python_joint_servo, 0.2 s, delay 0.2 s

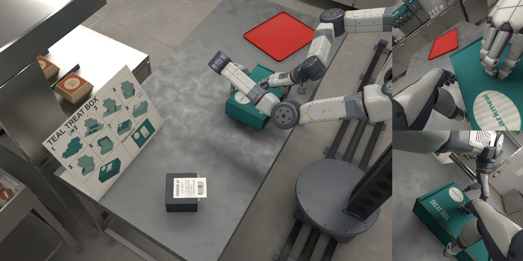R joints 66 1 -89 101 26 -92 85, 459 148 931, 6 1 -100, 98 21 6, 96, tips 15 -12 123, 21 105 124, 4 108 125, -13 107 122, -28 104 103. L joints 56 17 -34 53 74 -94 -69, 619 141 904, -14 1 -99, 1 100 1, 87, tips 15 4 125, 21 -97 126, 4 -98 125, -12 -98 122, -28 -98 106. Torso joints 737. Base. Camera 226 1114 2010, 31 -49 -81, -85 -53 0
right.servo_j([1.151, 0.012, -1.555, 1.764, 0.455, -1.603, 1.477])
right.gripper.move(0.096)
right.move_thumb(0.015, -0.012, 0.123)
right.move_index(0.021, 0.105, 0.124)
right.move_middle(0.004, 0.108, 0.125)
right.move_ring(-0.013, 0.107, 0.122)
right.move_little(-0.028, 0.104, 0.103)
left.servo_j([0.971, 0.295, -0.597, 0.922, 1.299, -1.647, -1.198])
left.gripper.move(0.087)
left.move_thumb(0.015, 0.004, 0.125)
left.move_index(0.021, -0.097, 0.126)
left.move_middle(0.004, -0.098, 0.125)
left.move_ring(-0.012, -0.098, 0.122)
left.move_little(-0.028, -0.098, 0.106)
torso.move(0.737)
base.move(0.000, 0.000, 0.000)

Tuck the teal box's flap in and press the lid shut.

right.servo_j([1.189, 0.022, -1.499, 1.804, 0.512, -1.645, 1.436])
right.gripper.move(0.062)
right.move_thumb(0.015, 0.012, 0.124)
right.move_index(0.021, 0.085, 0.126)
right.move_middle(0.004, 0.085, 0.125)
right.move_ring(-0.012, 0.087, 0.122)
right.move_little(-0.028, 0.091, 0.109)
left.servo_j([1.013, 0.312, -0.577, 0.974, 1.314, -1.706, -1.127])
left.gripper.move(0.053)
left.move_thumb(0.015, -0.013, 0.125)
left.move_index(0.021, -0.079, 0.126)
left.move_middle(0.004, -0.077, 0.125)
left.move_ring(-0.012, -0.080, 0.122)
left.move_little(-0.028, -0.079, 0.109)
